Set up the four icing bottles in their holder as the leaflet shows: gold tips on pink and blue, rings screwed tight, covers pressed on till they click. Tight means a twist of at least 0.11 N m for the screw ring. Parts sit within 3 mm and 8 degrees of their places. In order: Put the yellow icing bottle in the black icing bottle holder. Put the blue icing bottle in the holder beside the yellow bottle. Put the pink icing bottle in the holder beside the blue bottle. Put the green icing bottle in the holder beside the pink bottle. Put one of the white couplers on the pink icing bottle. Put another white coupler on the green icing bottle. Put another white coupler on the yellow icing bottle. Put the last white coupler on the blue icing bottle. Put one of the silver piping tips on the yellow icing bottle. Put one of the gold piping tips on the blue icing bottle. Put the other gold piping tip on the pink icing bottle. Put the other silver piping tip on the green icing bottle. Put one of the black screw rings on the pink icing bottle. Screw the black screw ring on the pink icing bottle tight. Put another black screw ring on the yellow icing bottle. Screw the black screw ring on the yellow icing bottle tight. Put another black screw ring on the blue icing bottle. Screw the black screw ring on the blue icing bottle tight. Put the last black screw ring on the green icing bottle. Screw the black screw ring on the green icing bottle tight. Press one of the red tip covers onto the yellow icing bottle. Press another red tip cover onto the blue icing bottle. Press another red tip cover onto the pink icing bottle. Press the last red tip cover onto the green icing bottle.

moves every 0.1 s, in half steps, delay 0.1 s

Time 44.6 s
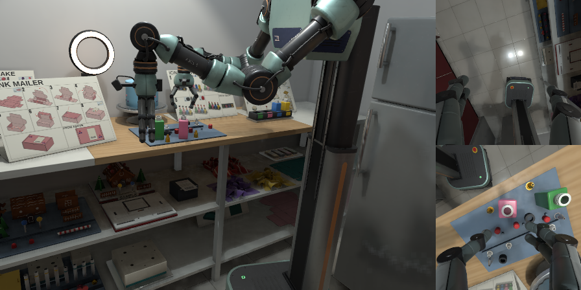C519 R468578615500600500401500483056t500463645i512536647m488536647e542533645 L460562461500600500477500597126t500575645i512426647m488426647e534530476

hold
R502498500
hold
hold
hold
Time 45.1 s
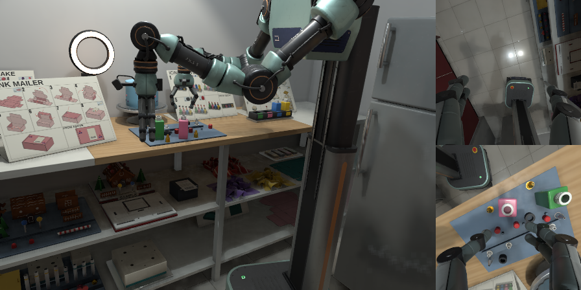C519 R468578616500600500401500483056t500463645i512536647m488536647e542533645 L460562461500600500477500597126t500575645i512426647m488426647e534530476

hold
R504500491
R506504480500502500500
R508506468500504500500
R507506462500506500500
R508508466500506500500
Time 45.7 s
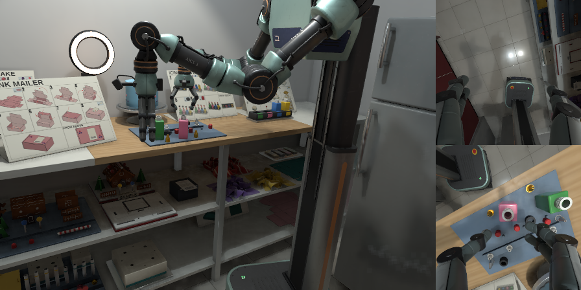C519 R469580612500600500401500485056t500463645i512536647m488536647e542537639 L460562462500600500477500597126t500575645i512426647m488426647e534530476

R506510478
R504508491
R502504500
R502502502
hold
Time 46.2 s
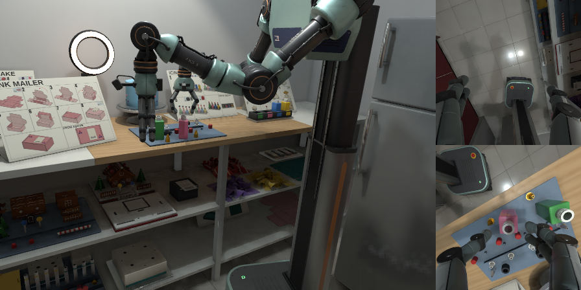C519 R470582608500600500401500487056t500463645i512536647m488536647e543540635 L460562461500600500477500597126t500575645i512426647m488426647e534530476

hold
hold
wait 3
R502510500500502502500
R504524499
R504536497
